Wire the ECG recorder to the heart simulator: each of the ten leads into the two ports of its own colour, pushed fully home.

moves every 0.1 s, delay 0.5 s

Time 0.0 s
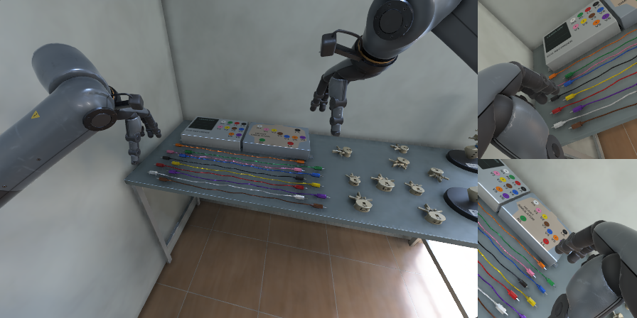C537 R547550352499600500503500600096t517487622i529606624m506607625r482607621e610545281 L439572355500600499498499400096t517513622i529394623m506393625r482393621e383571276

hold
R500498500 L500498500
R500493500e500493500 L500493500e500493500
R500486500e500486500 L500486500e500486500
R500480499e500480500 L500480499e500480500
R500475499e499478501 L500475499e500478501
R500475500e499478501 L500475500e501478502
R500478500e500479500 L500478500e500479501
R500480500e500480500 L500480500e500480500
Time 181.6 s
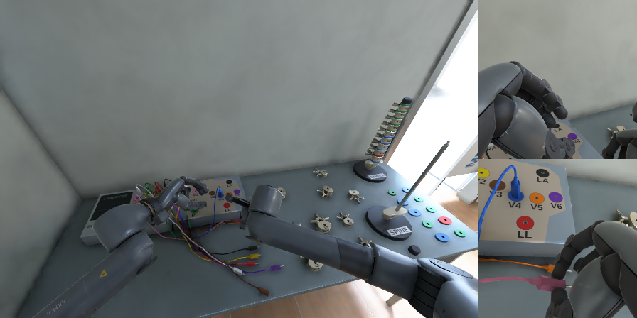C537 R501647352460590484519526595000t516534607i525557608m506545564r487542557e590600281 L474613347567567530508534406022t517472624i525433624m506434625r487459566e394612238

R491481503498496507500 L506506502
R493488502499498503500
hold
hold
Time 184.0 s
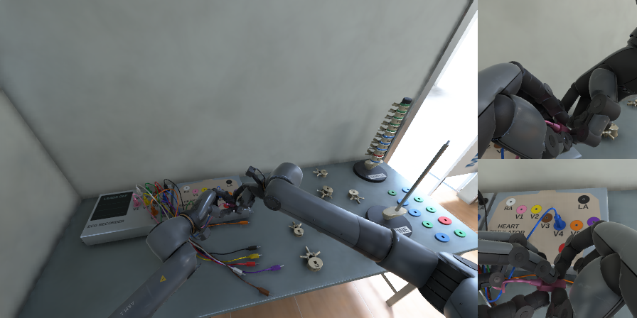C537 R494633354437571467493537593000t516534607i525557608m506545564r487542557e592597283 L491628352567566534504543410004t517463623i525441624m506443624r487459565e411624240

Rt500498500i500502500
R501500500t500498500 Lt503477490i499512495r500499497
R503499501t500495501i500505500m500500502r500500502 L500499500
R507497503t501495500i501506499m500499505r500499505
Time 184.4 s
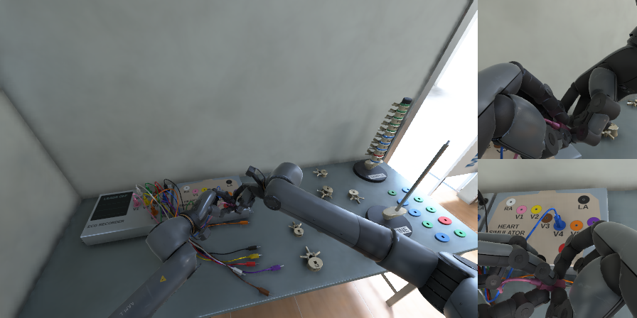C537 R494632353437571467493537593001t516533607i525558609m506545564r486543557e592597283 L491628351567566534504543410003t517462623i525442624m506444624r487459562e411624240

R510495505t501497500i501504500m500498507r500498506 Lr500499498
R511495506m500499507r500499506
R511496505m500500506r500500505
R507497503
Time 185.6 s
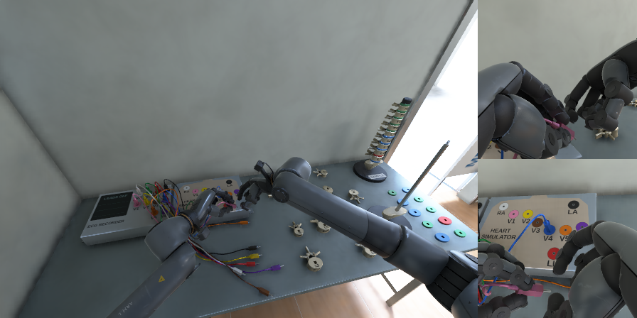C537 R500630356437571467493537593011t517527607i526565609m506544574r487540566e595595282 L491627351567566534504543410002t517461622i525442624m506444624r486458556e411624240

R507509486506502487500r500500501 L481497524493497516500t503474488i499514495m500514493
R506509487506502486500 L484498521493497516500t504472487i499515494m500515492
R506508488506502486500i500501500 L485499520493497517500t504470485i499517493m500516491
R505508488506502487500 L485500520493497517500
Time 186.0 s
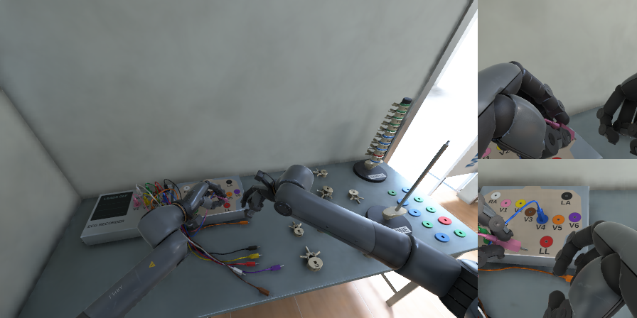C537 R504635350445579472499532595007t518530607i525563608m506544574r487540566e599596278 L482625359558575532501538407002t517461622i525442624m506444624r486458556e402617250

R505509489506502487500 L486500521493497516500
R505510489505502486500 L485502522493496516500
R505510488505502486500e496500504 L484504523493496516500
R505511487506502487500 L480507528494497515500
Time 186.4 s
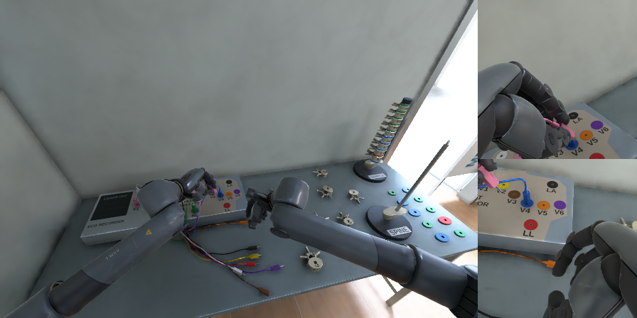C537 R508639344464592483509521597007t517530608i525563609m506544574r487540567e600596277 L472624369534591524497527404002t517461622i525442624m506444624r486458556e399609264

R507513487506502487500 L477512531494498514500
R508519485505502488500 L476520532496499509500
R509523483505502489500 L478526529e507495511
R507523487 L485526519
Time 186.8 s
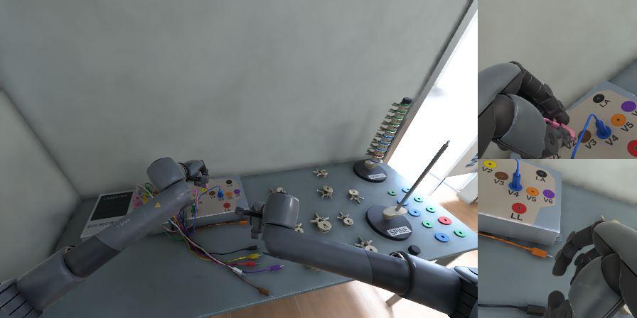C537 R511644339483598492515511598007t517530608i525564609m506544574r487540567e598597277 L464626379510598515497516401002t517461622i525442624m506444624r486458556e401602277

R505519492 L492521509
R502511497 L499513502501500500500
R501504499500500499500
hold
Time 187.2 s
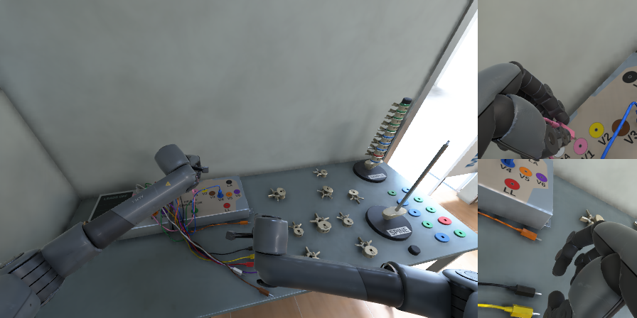C537 R515651334498600499519501598007t517530608i525564609m506544574r487540567e596600276 L455634391500600510497510401002t517461622i525442624m506444624r486458556e406597285

hold
R502505501500501500500 L498505500
R504511502500502500500e500500500 L498511501
R505515502500503500500 L499512501
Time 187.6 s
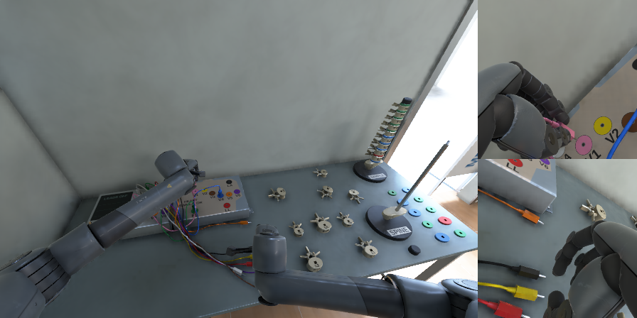C537 R516656332500600500519500598007t517530608i525564609m506544574r487540567e596602274 L453640393499599511497511401002t517461622i525442624m506444624r486458556e407598285

R504517503500504500500 L500509500
R503519501 L500507499
R502518500500501500500 L500506500
R502514500 L500506500
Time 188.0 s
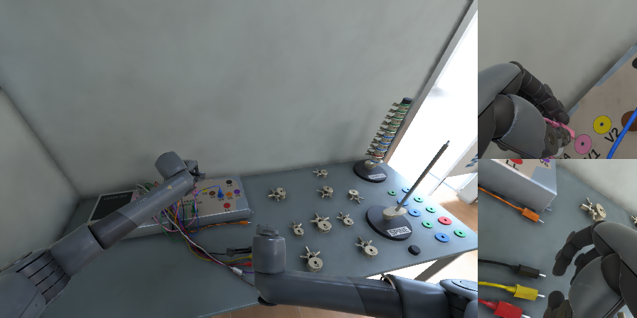C537 R517659332500600500520500598007t517530608i525564609m506544574r487540567e596602274 L453642393499599511497511401002t517461622i525442624m506444624r486458556e407599285

R501509500 L500506500
R498505500 L500506500
R495502499 L500508499
R493501500 L500511499
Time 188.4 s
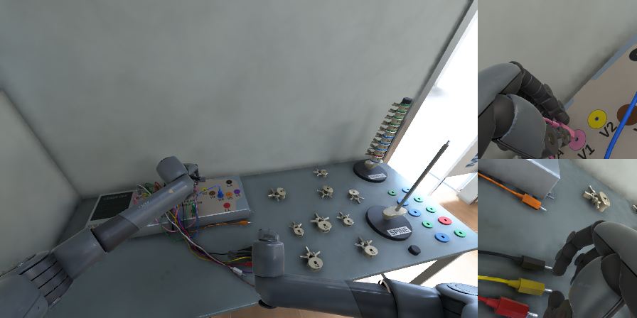C537 R518666333501600500524500597007t517530608i525564609m506544574r487540567e595604273 L453646393500599511497511401002t517461622i525442624m506444624r486458556e408600285

R493501500 L500513500
R493501500 L499514500
R494501500 L499516499
R496502501 L499519499
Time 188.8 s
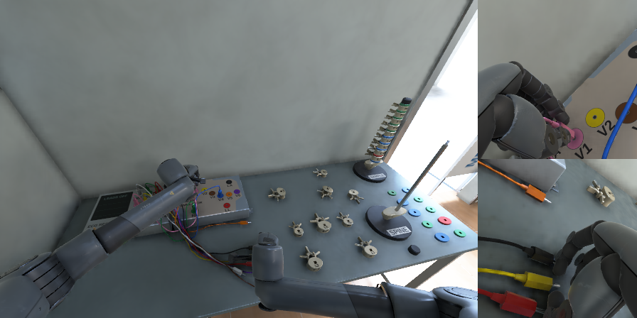C537 R517669333500600500524500597007t517530608i525564609m506544574r487540567e594605273 L452647394499599511497511401001t517461622i525442624m506444624r486458556e408601285

R499504501 L499520500
L499518500
hold
Rt500502500i500497500
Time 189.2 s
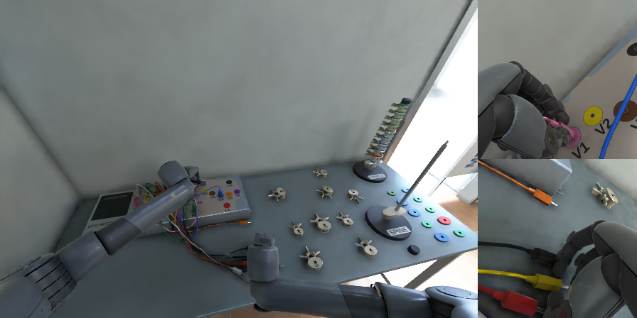C537 R514669333500600500524500597007t517530608i525564609m506544574r487540567e591607275 L452649394500599512497512401001t517460622i525442624m506444624r486458556e409602285

Rt500505500i500495500
hold
Ri500495500
Rt500500499i500498499r500500499
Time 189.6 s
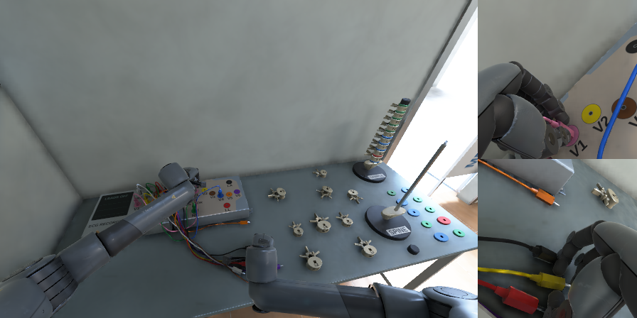C537 R514670333500600501524499597007t517530608i525564609m506544574r487540567e591607275 L452650395499599513497513401001t517460622i525442624m506444624r486458556e409602285

Rt501504497i500494496m500500498r500500497
Rt501509495i499490494m500500497
Rt501507497i499494497m500500497r500500497
Rt501503499i500498499m500500497r500500497
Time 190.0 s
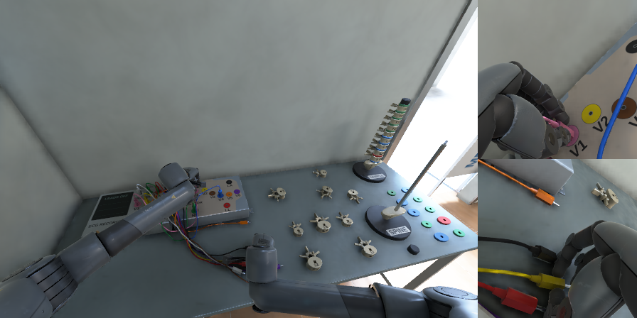C537 R514669333500600501524499597002t517533608i525560610m506544574r487540567e591607275 L452650395499599513497513401001t517460622i525442624m506444624r486458556e409602285

Ri500498499m500500497r500500497 L499518500
Rm500500497r500500497
Rt501505498i499495498m500500497r500500497
hold
Rm500500497r500501497
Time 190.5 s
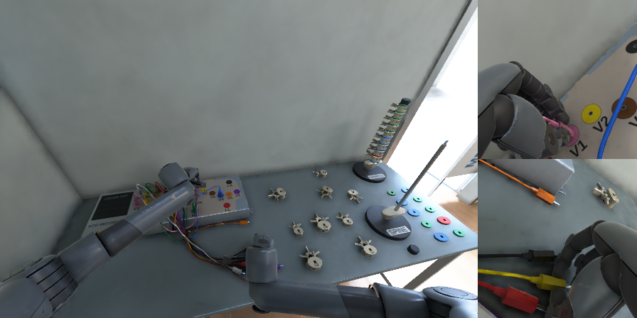C537 R514670333500600501524499597001t517533607i525558608m506544571r487540563e591607275 L452650395499599513497513401001t517460622i525442624m506444624r486458556e409602285

hold
R499503504
R499504505m500501498r500501499
R499504505
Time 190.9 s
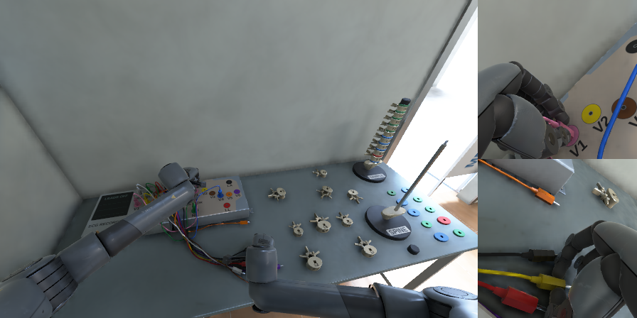C537 R514670333500600501524499597001t517533607i525558608m506544567r487540560e591607275 L452650395499599513497513401001t517460622i525442624m506444624r486458556e409602285

Rt502507498i500494498r500501499
Rt502508497i499493497
Rt502509496i499492496
Rt503511496i500491495
